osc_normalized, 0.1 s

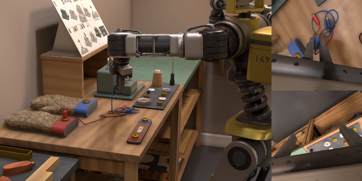R 301 -355 1042, 0 0 -100, 0 100 0, 110. L 541 30 916, 20 -20 -96, -87 41 -27, 14. Base. Camera -531 1481 1453, 54 -79 -29, -82 -57 2

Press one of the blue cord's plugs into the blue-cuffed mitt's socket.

[0.000, 0.000, 0.000, 0.000, 0.000, 0.000, -1.00, 0.072, 0.045, 0.001, 0.139, -0.090, -0.093, 1.00, 0.000, 0.000, 0.000]
